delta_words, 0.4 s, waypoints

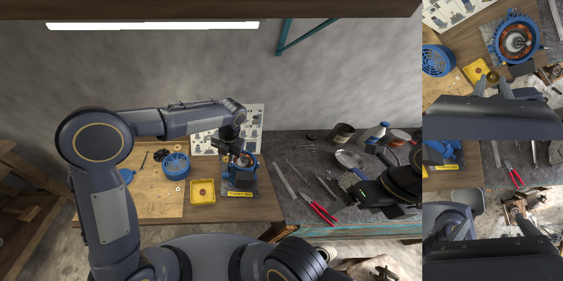R 373 404 133, 0 100 0, 100 0 3, 104. L 57 475 348, 0 100 -1, 88 0 -47, 29. Base. Camera 1576, 0 73 69, 100 0 0

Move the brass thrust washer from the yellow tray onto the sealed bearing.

R right 0 L right 73 up 26 away 35 cw 6 close 9 B500500500
